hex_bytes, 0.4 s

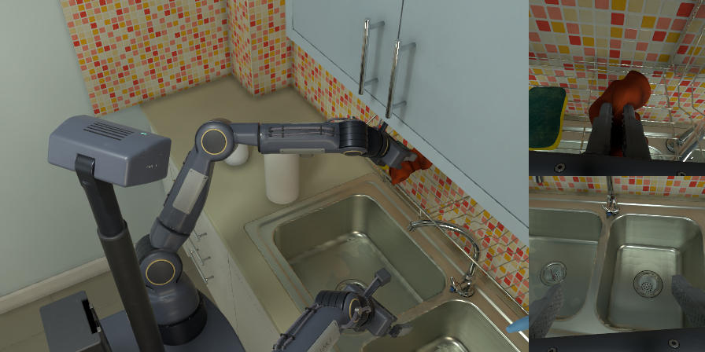R 220 1063 702, 55 71 44, 63 0 -78, 109. L 329 956 1091, 73 58 37, 45 0 -89, 9. Base. Camera 1339, -3 68 73, 100 4 0

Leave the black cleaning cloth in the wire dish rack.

8008008008008008000246C8808AC38056037F5F41800800800
